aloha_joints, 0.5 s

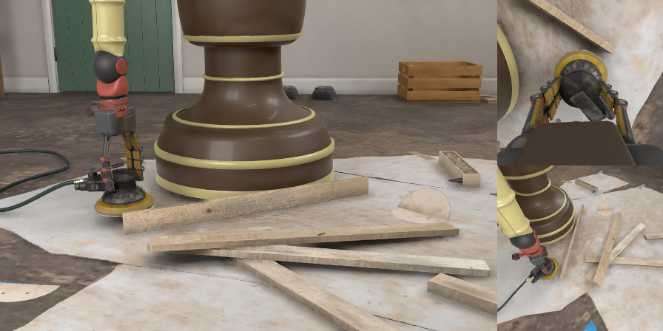R joints 33 97 17 64 -6 6 -92, 407 -252 111, -6 2 -100, 90 -42 -7, 78. Torso joints 20. Camera 1802 228 505, -96 -12 -25, -12 99 -1
[0.584, 1.684, 0.296, 1.121, -0.108, 0.100, -1.611, 0.59, 0.020]

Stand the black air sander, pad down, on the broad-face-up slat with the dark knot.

[0.482, 1.469, 0.255, 1.404, 0.039, 0.109, -1.621, 0.47, 0.021]
